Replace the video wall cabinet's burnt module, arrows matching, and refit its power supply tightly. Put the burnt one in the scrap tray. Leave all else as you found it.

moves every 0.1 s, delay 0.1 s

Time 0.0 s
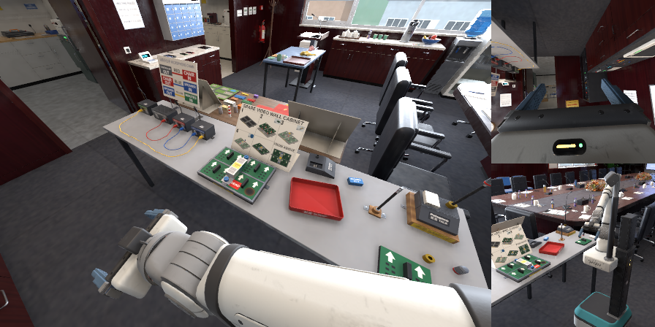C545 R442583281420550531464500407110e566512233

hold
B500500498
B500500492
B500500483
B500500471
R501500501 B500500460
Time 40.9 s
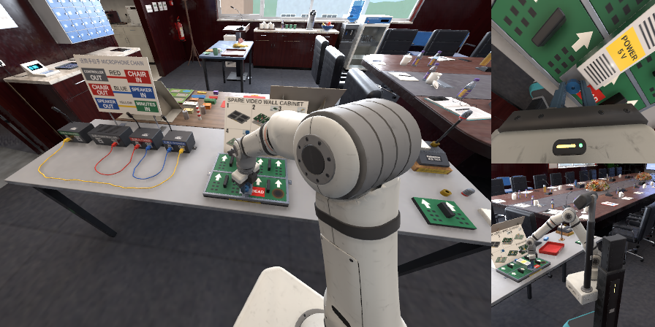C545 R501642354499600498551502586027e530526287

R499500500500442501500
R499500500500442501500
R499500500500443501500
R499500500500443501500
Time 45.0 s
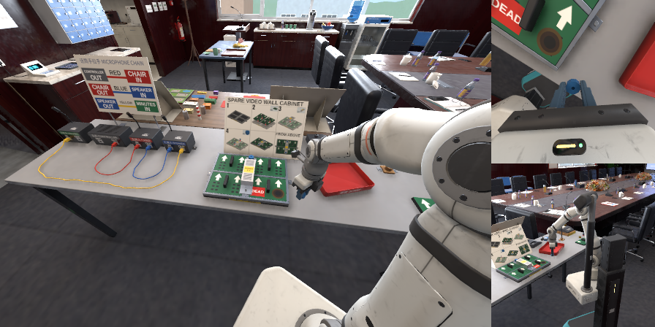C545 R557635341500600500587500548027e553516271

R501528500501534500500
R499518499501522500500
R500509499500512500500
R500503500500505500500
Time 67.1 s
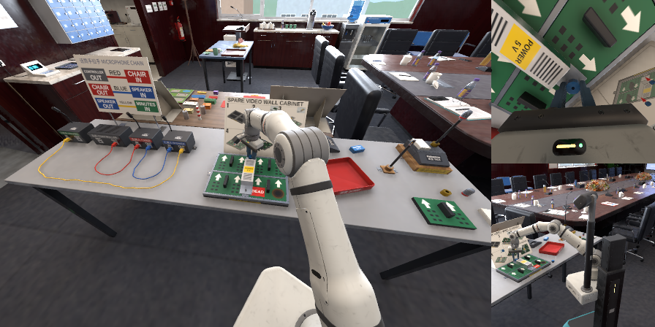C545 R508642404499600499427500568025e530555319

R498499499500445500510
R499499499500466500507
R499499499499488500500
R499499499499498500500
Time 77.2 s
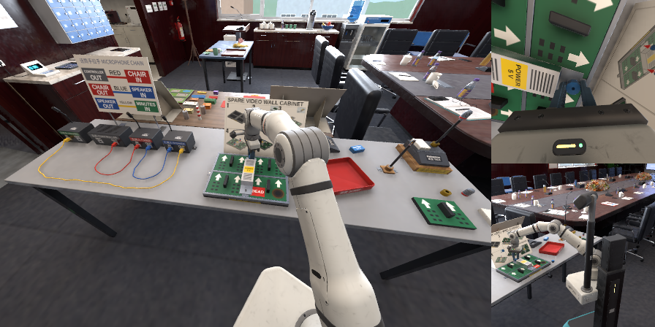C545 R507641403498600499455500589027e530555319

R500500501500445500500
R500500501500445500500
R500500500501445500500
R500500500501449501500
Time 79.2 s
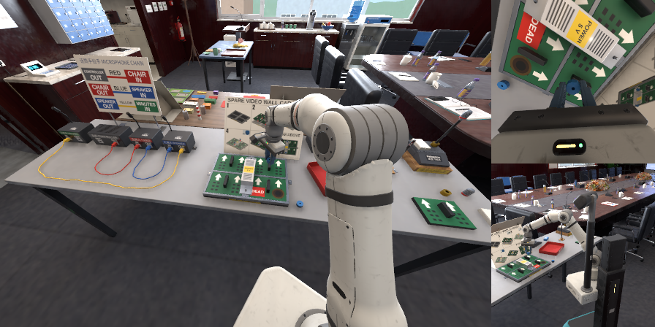C545 R530629383499600500459499591027e542533301

R540499464500546500500
R539499463500546499500
R538500463499546499500
R537504466500547500500
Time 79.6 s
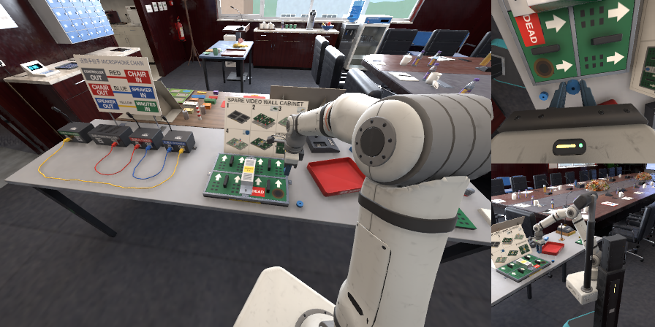C545 R549629365499600500536500593027e551523286

R534510470500548500500
R523523479500546500500
R511534489500543500500
R504534496500535500500
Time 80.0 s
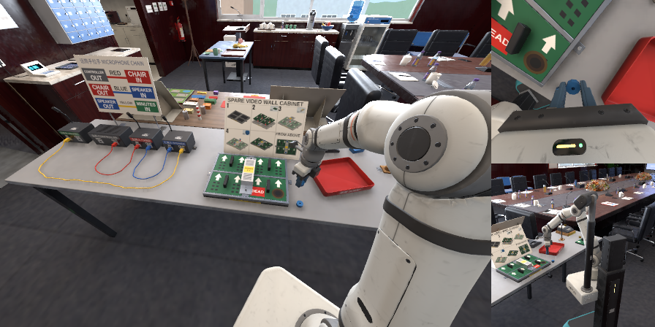C545 R559636356499600500583500556027e554521282

R501526499500525500500
R500517499500515500500
R500509500500508500500
R500503500500504500500
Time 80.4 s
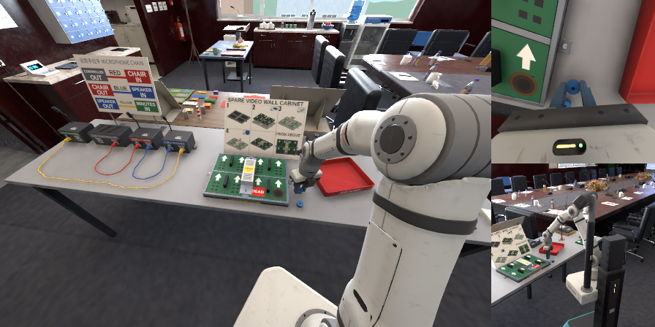C545 R560647355500600500597500524027e555524289

hold
hold
R500500500
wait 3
R499504500
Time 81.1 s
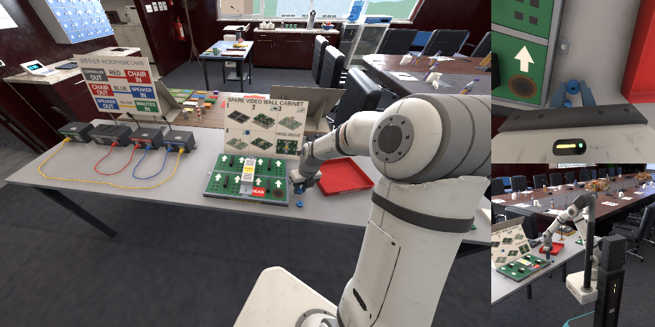C545 R560647355500600500597500523027e555524289

R499508500
R500507500
R500504500501500500513
R500502500
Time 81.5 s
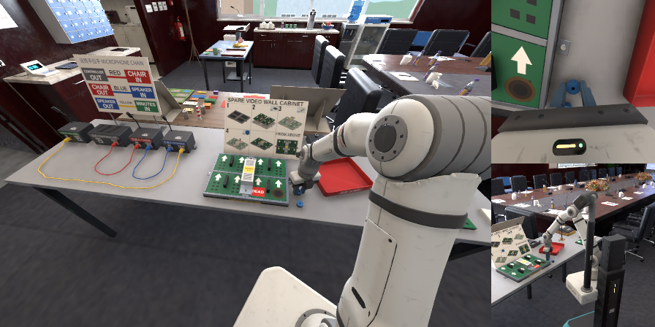C545 R560650355500600500597500523027e555525290

hold
hold
hold
hold
hold
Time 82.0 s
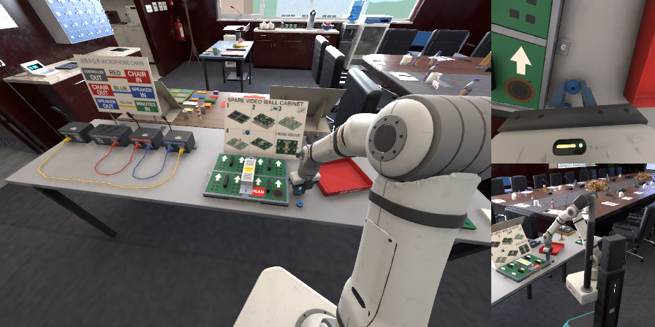C545 R560650355500600501597500523037e555525290

hold
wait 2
R500490500502501499500
R500478501504502499500
R498464502508504499500
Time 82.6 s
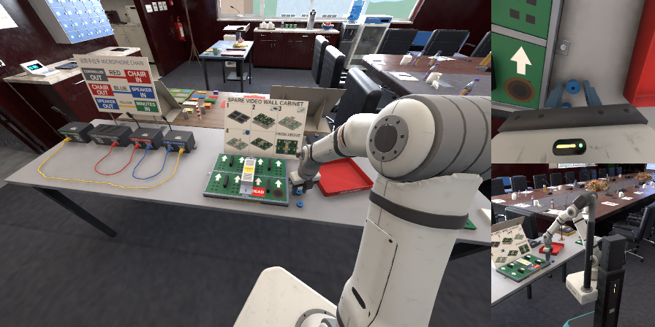C545 R560647355501600503598499522040e555523286

R494457505510506500536
R480462511512507500500
R465474517513508500500
R455487520513507500500
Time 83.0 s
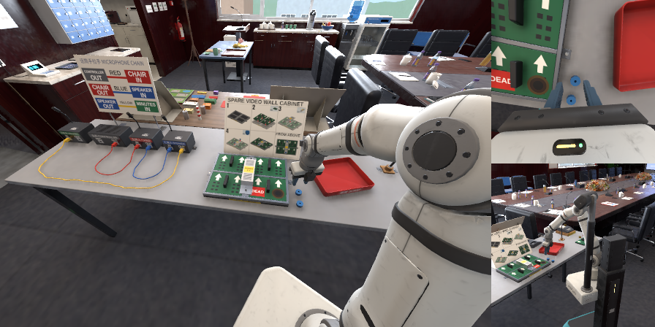C545 R554632359502598518599495512048e551517274

R452495521512506501500
R451499522512506502500
R450500522512506502500
R450499521512506502500
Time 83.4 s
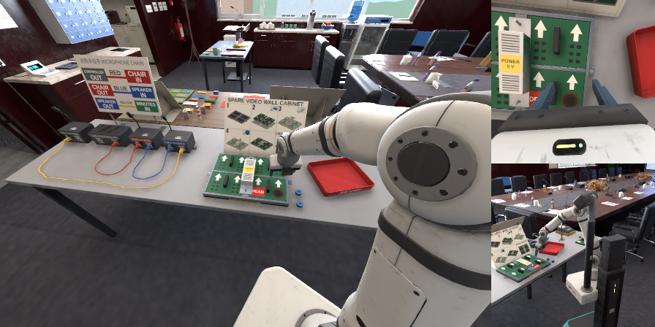C545 R536629367504594533600495503076e546518275

R451499521511505502500
R452499521511505503500
R456499519511505503500
R466502514509504502500
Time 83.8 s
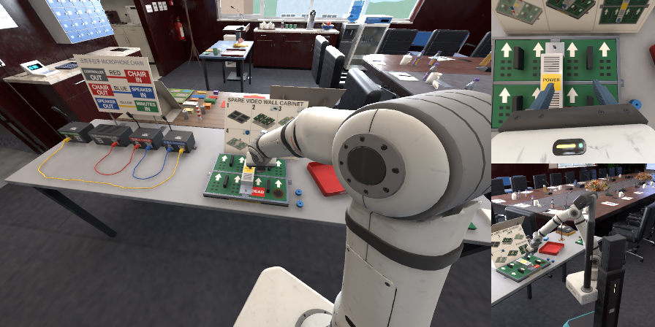C545 R513629377506587550600498492076e534522280

R477506509507503502500
R489508505505502502500
R497506502
R500503500
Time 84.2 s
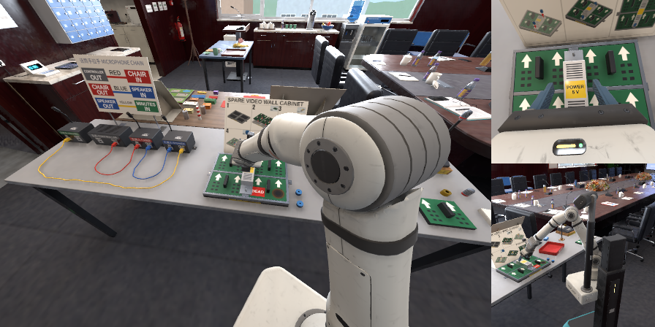C545 R504631380506582557599501488076e531524283

hold
hold
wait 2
R501506500
R502512499500501499500
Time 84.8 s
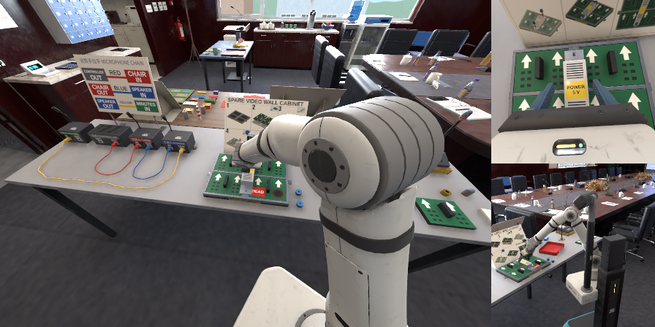C545 R504632381506582557599501488076e530524284

R502515499
R501514500
R502514500501501500500
R502513499
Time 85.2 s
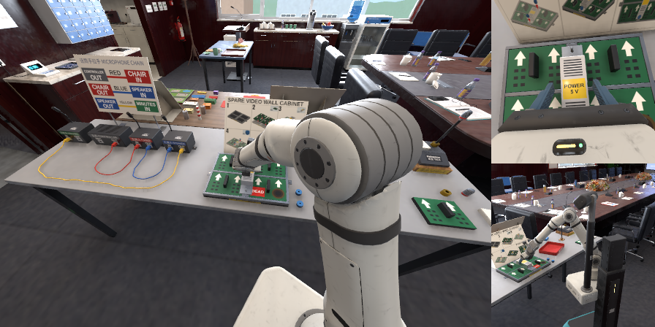C545 R505639380508582557599500487076e529526287

R501509499
R501505500
hold
hold
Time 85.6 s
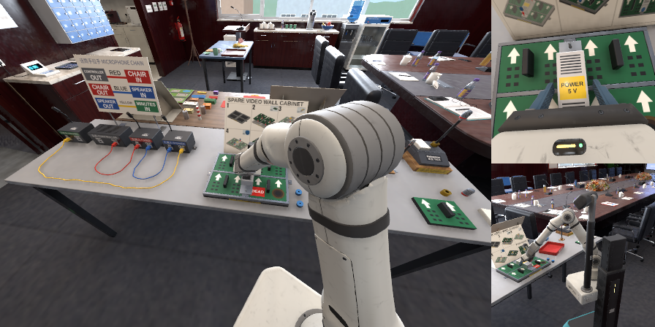C545 R506642380508581558599500486076e528527288

R500500499500500499460
R500500500500500499460
R500500500500500500460
R500500500500500500460
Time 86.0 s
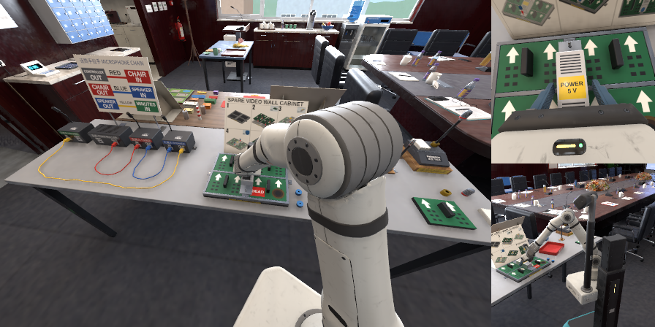C545 R506642380509581558599499486064e528527288

R500499500500500500460
R500500500500500500490
R500500500500500500490
R500500499499500500490
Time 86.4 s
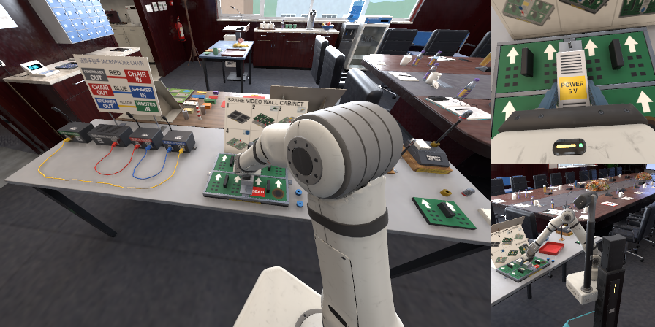C545 R506642380508581558599499486054e528527288

hold
hold
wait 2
R500494499
R500488499
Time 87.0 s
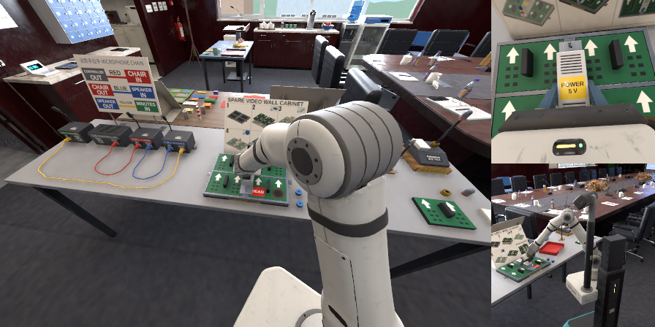C545 R506642380509581558599499486054e528527288

R500483500
R500480500501500500500
R498473501
R494470501
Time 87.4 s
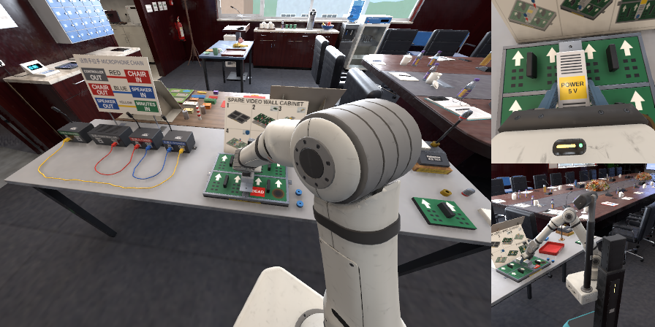C545 R506635380508581557599499486054e530524284

R477477506
R461489510501501500500
R452496512
R451498512
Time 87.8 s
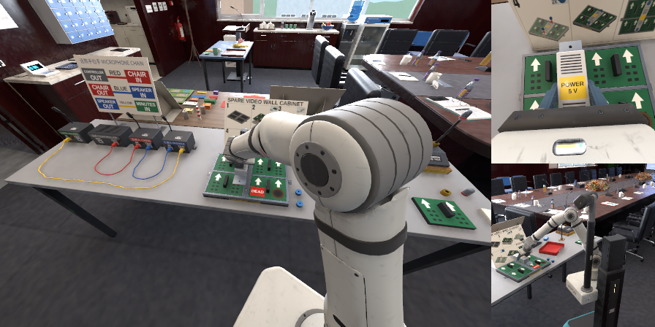C545 R494628383509581558599499485054e524526284

R451498512
R451499512501499500500
R451498512
R451498512
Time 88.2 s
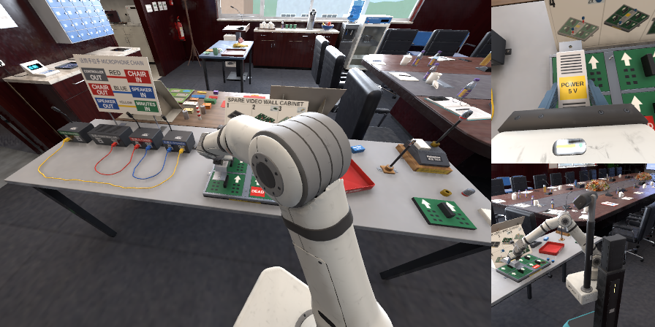C545 R472627388509581558599499486054e513535290

R451499512501500500500
R452500512
R455506511502500501500
R461514509
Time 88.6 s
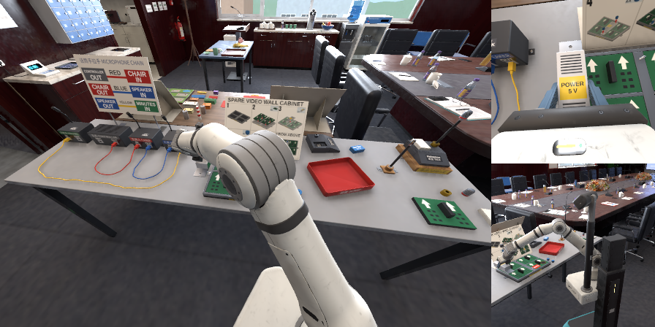C545 R451628394509581558599499486054e500547296

R475526506
R490533503
R498531500
R500523499
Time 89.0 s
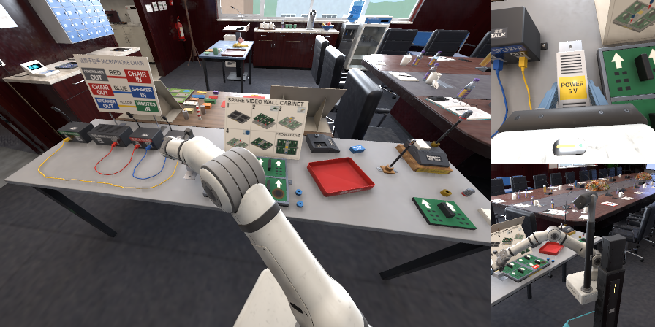C545 R442640396509580559599500486054e494556299

R500514499
R501507499
hold
R500499499
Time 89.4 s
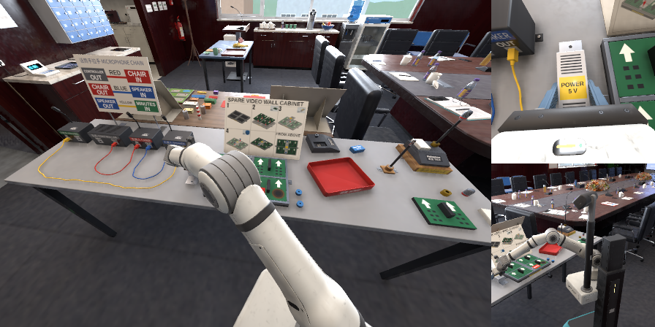C545 R442646396509580559599500486054e493558300

hold
hold
hold
R500503500
R500506500499499500500
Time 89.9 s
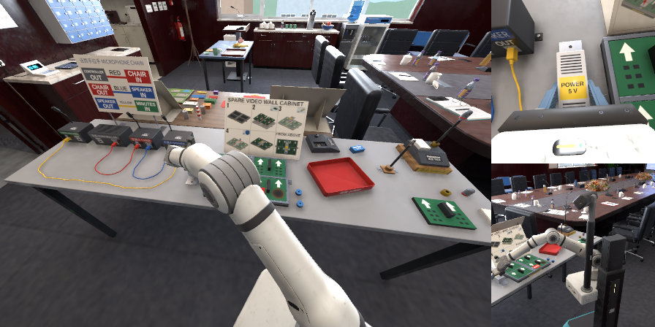C545 R442647396509580559599500486054e493558300

R500506500
R500504500500499501522
R500502500500500501500
hold
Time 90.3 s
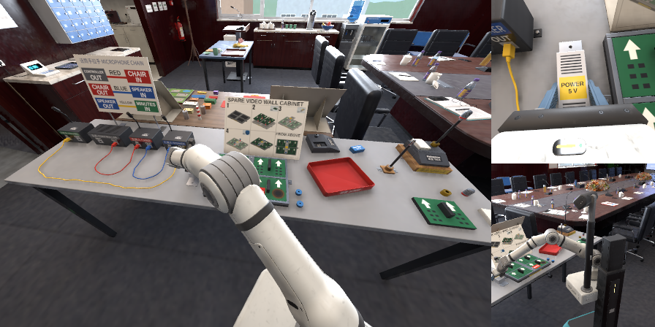C545 R442649396507581558599501487056e493559301

hold
hold
hold
hold
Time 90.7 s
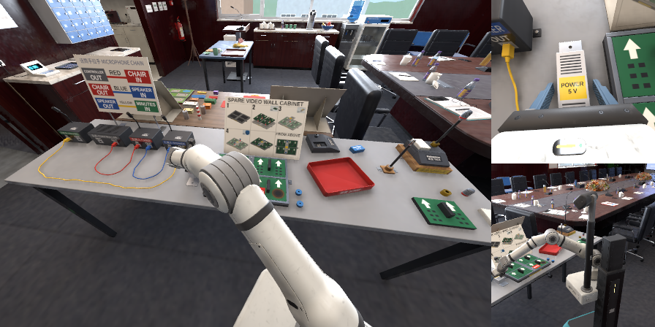C545 R442649396507581558599501487076e493559301

hold
R500489500
R501478500
R503465499
R507459497499500500460
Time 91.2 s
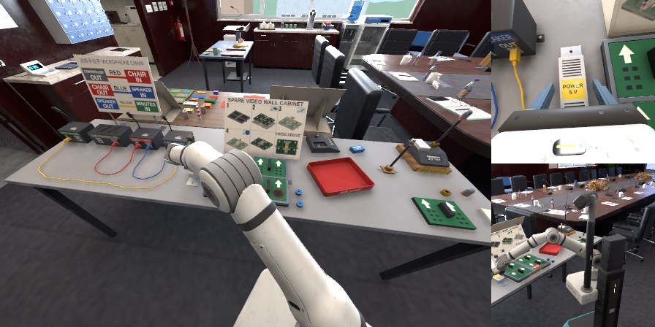C545 R442640396507581558599501487076e495555299

R521464491498500500460
R536477485498500500460
R544489482499500500462
R546496480
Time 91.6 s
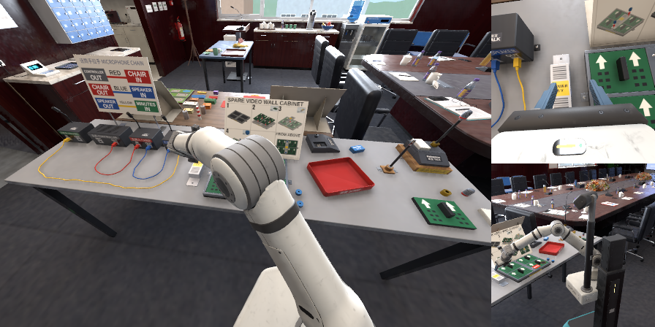C545 R455629390507582557599501487055e505541293

R548500479499500499500
R548500479
R548500480498501500500
R547500480
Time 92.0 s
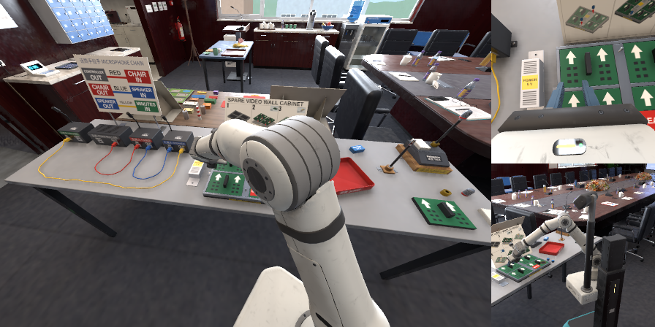C545 R474629383507582557599500487035e514532288

R547500480
R548500479499500499500
R548500479
R548500480498500500500
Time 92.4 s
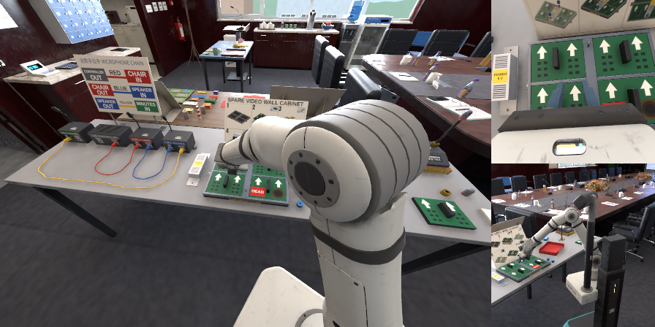C545 R495629374507583555599500487035e526524280

R548500480
R548500480
R546501480499500499500
R542502482
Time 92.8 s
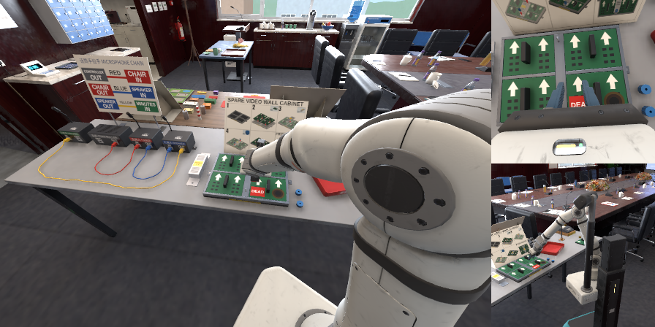C545 R516630365507584554599500487035e537518272

R530508487
R517514492499500500500
R507514497
R502508500
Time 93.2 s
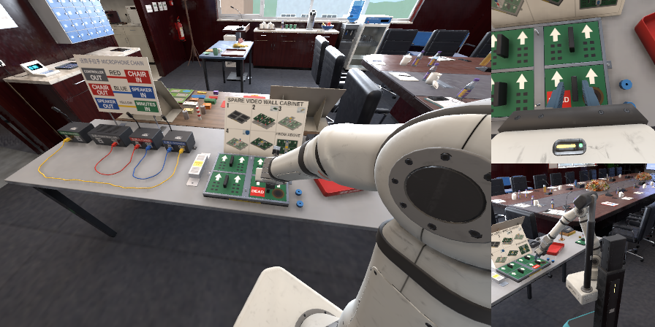C545 R527634360507584553599500487035e542516269

R500503500
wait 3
R500500500
hold
hold
R500507500499501500500
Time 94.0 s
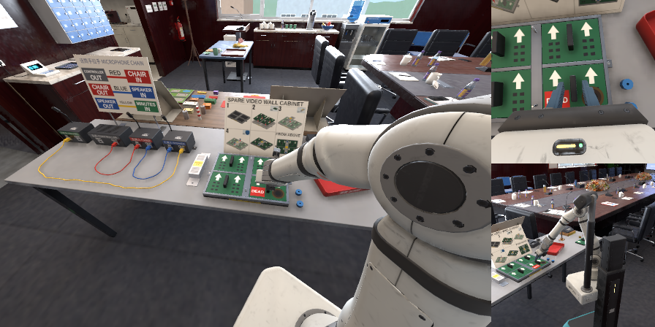C545 R527635360507584553599500487035e542516270

R500514500
R499517500
R499515499
R500511499
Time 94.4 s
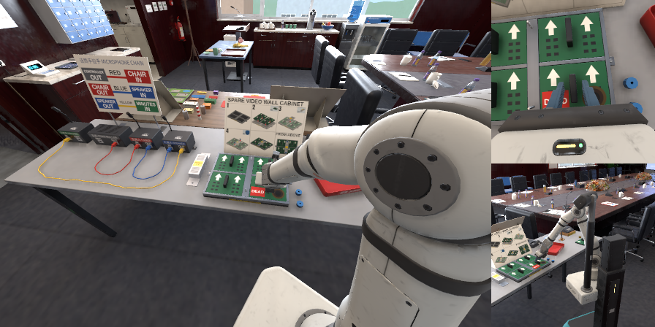C545 R527640360508585552599499486035e540518274

R500507500
R500503500
hold
R500500500
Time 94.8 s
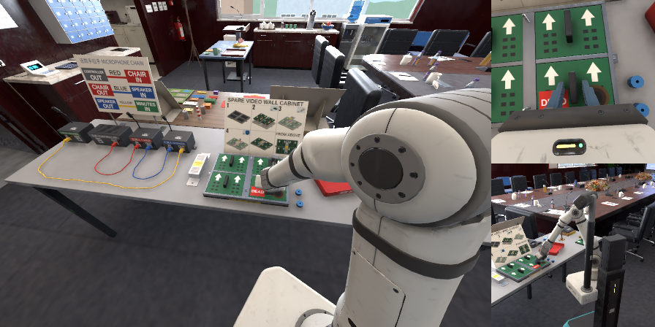C545 R527643360508585553599499486035e539519277

R500500500500500500466
hold
hold
hold
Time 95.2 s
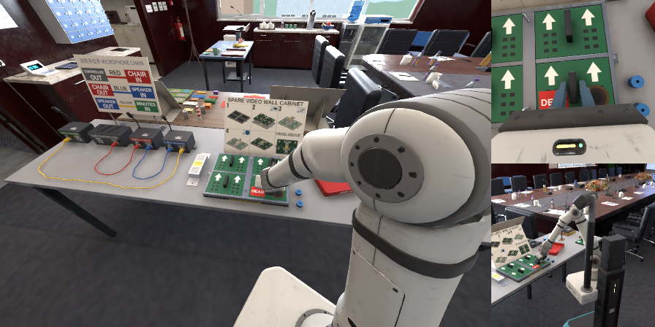C545 R527643360508585553599499486019e539519277

hold
hold
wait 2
R500491500
R500481500
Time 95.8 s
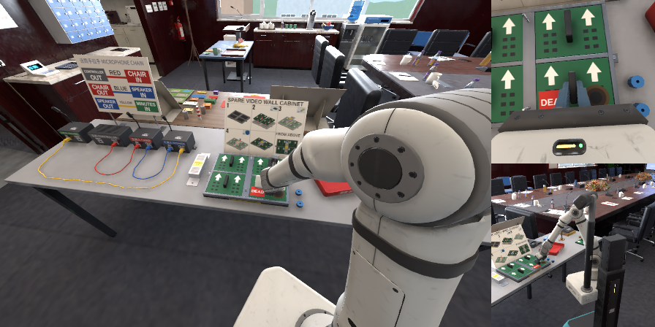C545 R527643360508585553599499486013e539519277

R501472500
R504468501500499500500
R519472505500498500500
R535480508500497500500
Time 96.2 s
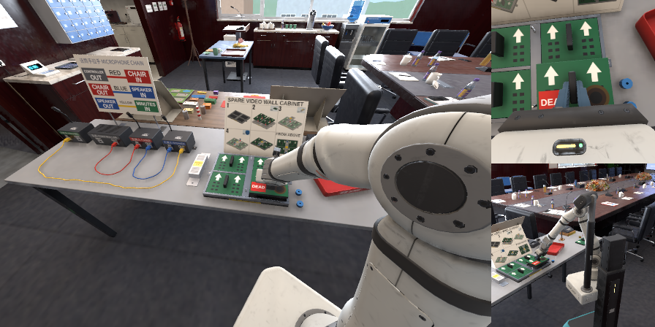C545 R528633360507585552599499487013e542516269

R546490510
R549496511501498499500
R550498511501498499500
R550499511500498499500
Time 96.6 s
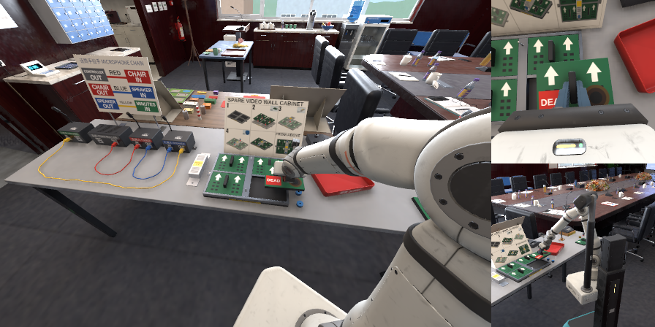C545 R545628364505585553600500490013e549515266

R549499511500498499500
R548499510500497499500
R550499510
R551499510500498500500
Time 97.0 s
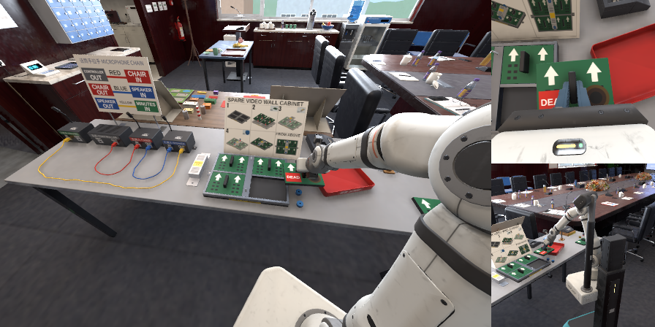C545 R568628370503585553600500494013e558516271

R550500511500497500500
R550500510500497499500
R550500510500498499500
R550500510500498499500
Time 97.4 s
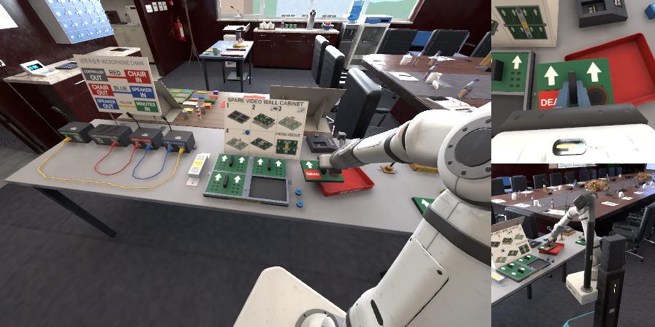C545 R590628375501585553600500498013e567520277

R548501510500498500500
R545503510500498500500
R533508507
R518514503501499499500
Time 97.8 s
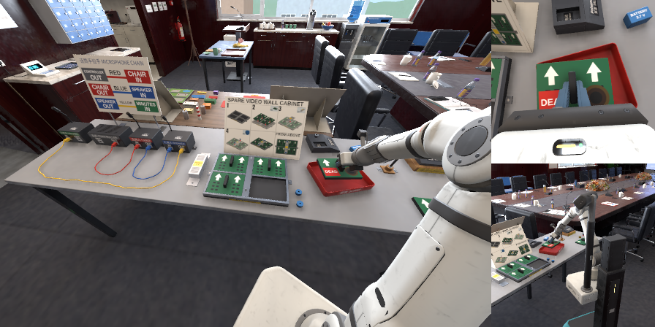C545 R610629380499585553600500502013e576525283

R507513501501499499500
R501509500500499500500
R500504500
hold
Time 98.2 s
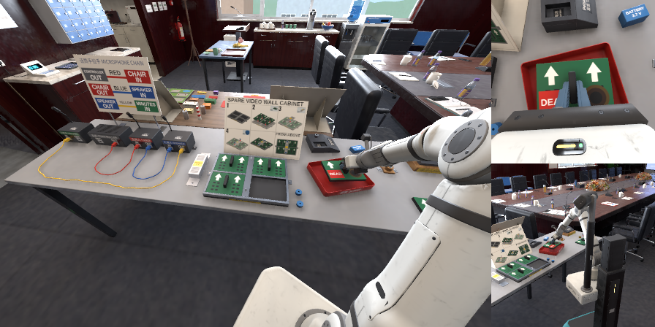C545 R613634380499584554600500503013e578527286

hold
hold
hold
R499510499
R499520499
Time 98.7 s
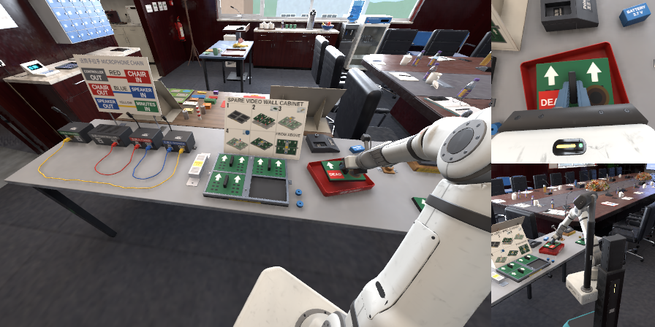C545 R613636380499584554600500503013e579527287

R499524500
R499520500
R500514499
R500509499500500500521
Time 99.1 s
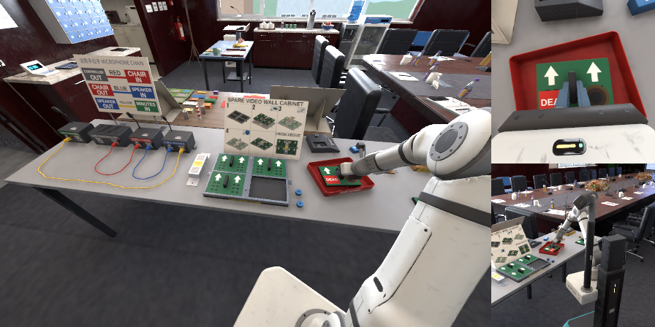C545 R613645380499584554600500503013e581531291

hold
hold
hold
hold
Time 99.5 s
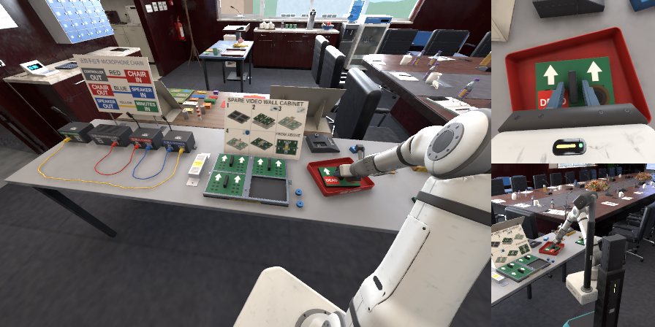C545 R613646380499584554600500503034e582531291

hold
R500489500
R502477499
R510468494501502500500
R521466489501503500500
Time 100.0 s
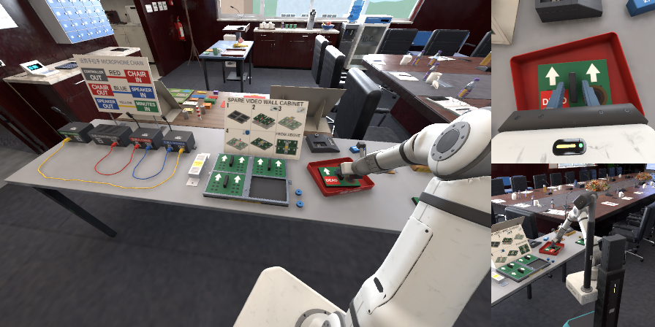C545 R614639380499584554600500503034e580528287

R533476482500502500500
R542490477500502500500
R547499475500502500500
R548500474500503500500
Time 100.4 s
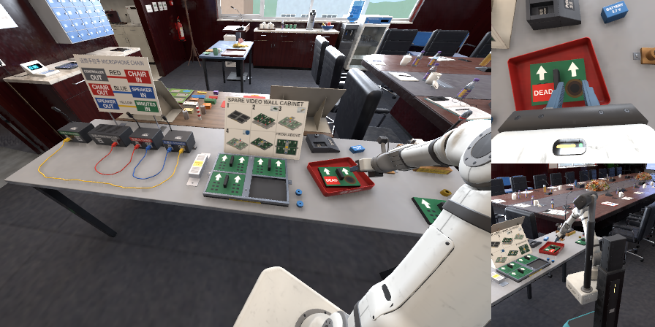C545 R626631373501584554600500499034e583526281

R547500474
R547500474500502500500
R547501474500503500500
R547500474
